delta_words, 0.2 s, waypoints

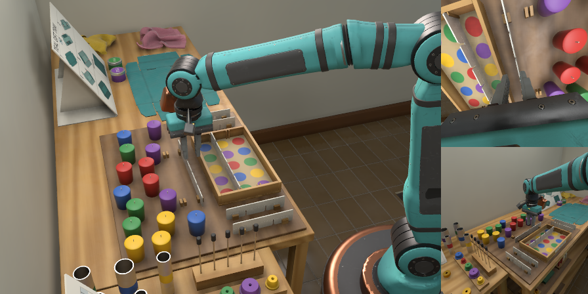R -86 740 962, 0 100 0, -95 0 -30, 22. Camera 827, -1 60 80, 100 1 0

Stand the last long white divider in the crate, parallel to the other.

R left 7 near 1 tipaway 0
